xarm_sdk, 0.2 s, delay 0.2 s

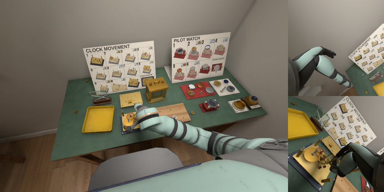R 340 -45 112, 7 0 -100, 99 8 7, 0, tips 14 29 90, 16 46 92, 6 37 53. L 535 195 565, 0 0 -100, -100 0 0, 81, tips 13 10 103, 18 -89 104, 3 -90 105. Base. Head -12 53. Camera 74 -14 652, 57 -12 -81, -21 -98 0
right.set_servo_cartesian([339.9, -45.2, 112.3, 176.1, 0.2, 94.9])
right.set_gripper_position(0)
right.move_thumb(14.5, 29.3, 90.0)
right.move_index(15.5, 46.0, 91.8)
right.move_middle(5.6, 37.4, 52.9)
left.set_servo_cartesian([535.5, 194.8, 564.8, 180.0, -0.1, -89.9])
left.set_gripper_position(850)
left.move_thumb(12.7, 10.3, 103.3)
left.move_index(17.8, -89.0, 104.3)
left.move_middle(3.4, -89.5, 105.2)
base.move(0.0, 0.0, 0.0)
head.move(-11.9, 53.4)

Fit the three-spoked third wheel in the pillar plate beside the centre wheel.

right.set_servo_cartesian([340.0, -45.9, 100.1, 176.1, -0.1, 95.1])
right.move_thumb(14.5, 32.3, 89.1)
right.move_index(15.5, 43.0, 90.8)
right.move_middle(5.6, 37.4, 54.9)
left.set_servo_cartesian([535.6, 194.1, 565.0, 179.9, 0.0, -90.0])
base.move(0.2, 0.0, 0.0)
